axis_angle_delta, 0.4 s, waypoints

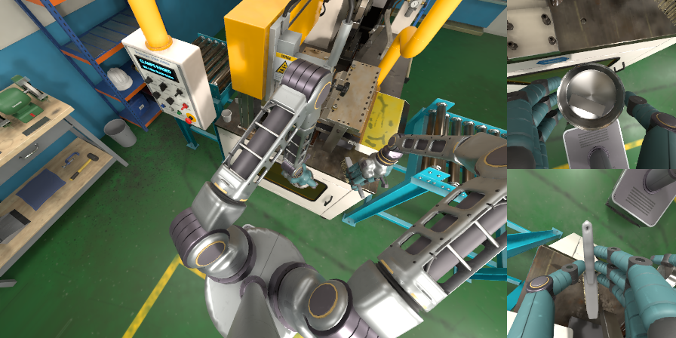R 703 -293 114, -10 3 -99, -49 87 7, 16, tips 0 -27 232, 37 16 234, 0 17 234, -37 26 234. L 622 3 27, 38 -20 -90, -22 -97 12, 137, tips 0 85 231, 37 -77 234, 0 -81 234, -37 -67 234. Camera 36 28 1124, 41 22 -89, 47 -88 0

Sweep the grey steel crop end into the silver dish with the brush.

right position: -0.5 2.0 0.2; rotation: 0.02 -0.02 -1.00 26.5; gripper: 0.1; thumb: 0.0 1.9 -0.7; index: 0.0 -1.0 -0.4; middle: 0.0 -1.1 -0.4; ring: 0.0 -1.1 -0.4
left position: 0.2 10.3 1.8; rotation: 0.27 0.94 0.22 1.7; gripper: 12.2; thumb: 0.0 -2.5 0.0; index: 0.0 1.3 0.0; middle: 0.0 1.4 0.0; ring: 0.0 1.3 -0.1
